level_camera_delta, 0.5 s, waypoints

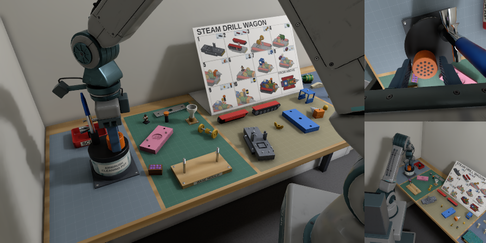R -172 366 485, 0 100 0, -27 0 96, 49. Base. Camera 1267, -2 55 84, 100 3 0

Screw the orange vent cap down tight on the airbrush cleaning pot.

R500500499500483500460 B500500500
